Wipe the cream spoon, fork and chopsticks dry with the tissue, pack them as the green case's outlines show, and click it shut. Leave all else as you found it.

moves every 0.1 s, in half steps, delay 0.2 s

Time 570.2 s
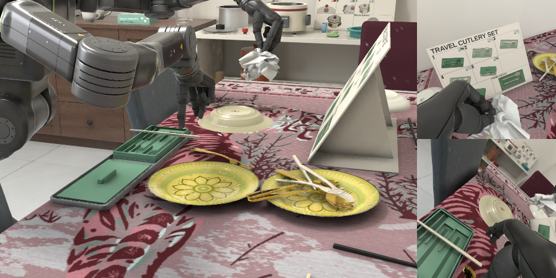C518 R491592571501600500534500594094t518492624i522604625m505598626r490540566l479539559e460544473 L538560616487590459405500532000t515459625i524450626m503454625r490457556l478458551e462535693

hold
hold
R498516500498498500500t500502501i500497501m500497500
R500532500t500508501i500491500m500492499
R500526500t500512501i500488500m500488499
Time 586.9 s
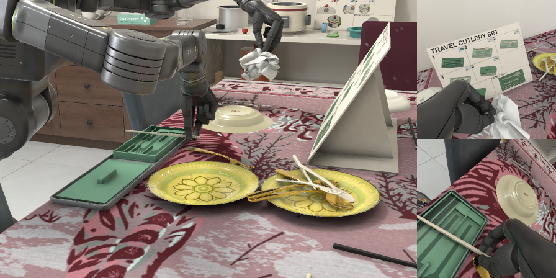C518 R490603569489593464528537588001t515538624i524554625m507555625r490542556l478542552e472542489 L538560616487590459405500532000t515459625i524450626m503454625r490457556l478458551e462535693

R499500504465500512500
R499502504465500512500
R501502504464500510500
R499502504464500510500
R499504504464500510500e515490574
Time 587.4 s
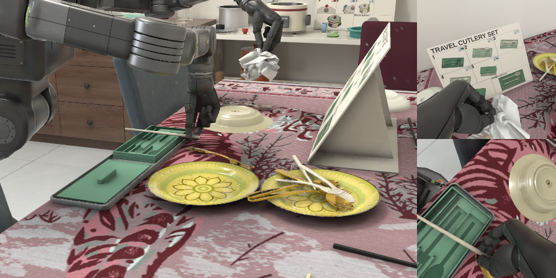C518 R490603570480575436523567571001t515538624i524554625m507555625r490543556l478542551e479538508 L538560616487590459405500532000t515459625i524450626m503454625r490457556l478458551e462535693

R500504502465500512500
R500504502463500512500
R500504502466500510500
R500504502481500507500
R500504502
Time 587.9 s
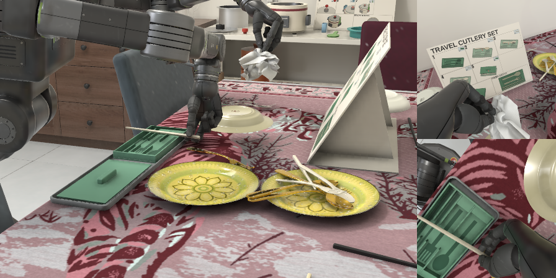C518 R491603570474548416515588546001t515538624i524554625m507555625r490543556l478542551e481538527 L538560616487590459405500532000t515459625i524450626m503454625r490457556l478458551e462535693

R498502500
R498502500500500498500
hold
hold
R498500498
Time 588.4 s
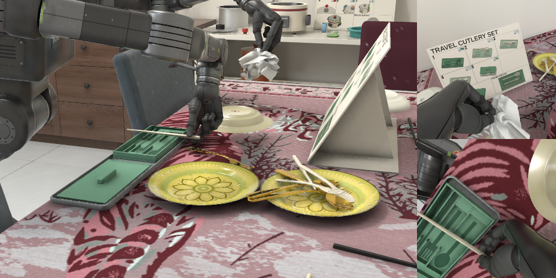C518 R491604570473545415514589543001t515538624i524554625m507554625r490543556l478542551e481539529 L538560616487590459405501532000t515459625i524450626m503454625r490457556l478458551e462535693

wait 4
Rt501512496i499494498m499495498
Rt500504499i500498499m500498499
Rt500499500i500501500m500501500
Rt500499500i500501500m500501500
Rt500499500i500502500m500503500
